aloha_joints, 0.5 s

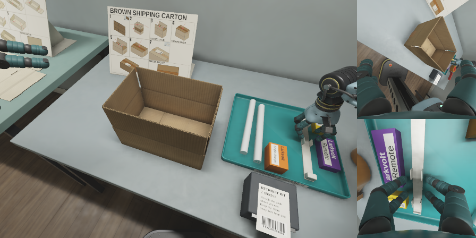R joints 84 72 -96 89 -101 86 129, 458 -471 47, -8 -20 -98, 35 91 -21, 36, tips 19 -26 132, 19 26 131, -19 26 131, -19 -26 131. L joints 123 96 -87 123 -58 90 -32, 372 300 330, 33 -47 -82, 28 -78 56, 112, tips 19 87 118, 19 -86 119, -19 -88 118, -19 88 118. Torso joints 614. Base. Head 0 52. Camera 128 0 547, 62 0 -79, 0 -100 0
[2.155, 1.684, -1.517, 2.138, -1.021, 1.564, -0.567, 1.00, 0.019, 0.087, 0.118, 0.019, -0.086, 0.119, -0.019, -0.088, 0.118, -0.019, 0.088, 0.118, 1.465, 1.255, -1.679, 1.548, -1.766, 1.497, 2.254, 0.32, 0.019, -0.026, 0.132, 0.019, 0.026, 0.131, -0.019, 0.026, 0.131, -0.019, -0.026, 0.131, 0.614, 0.000, 0.000, 0.000, -0.002, 0.902]

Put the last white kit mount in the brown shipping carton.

[2.155, 1.684, -1.517, 2.138, -1.021, 1.564, -0.567, 1.00, 0.019, 0.087, 0.118, 0.019, -0.088, 0.118, -0.019, -0.088, 0.118, -0.019, 0.088, 0.118, 1.420, 1.248, -1.693, 1.530, -1.779, 1.434, 2.256, 0.23, 0.019, -0.020, 0.132, 0.019, 0.022, 0.132, -0.019, 0.022, 0.132, -0.019, -0.021, 0.131, 0.614, 0.000, 0.000, 0.000, -0.002, 0.902]
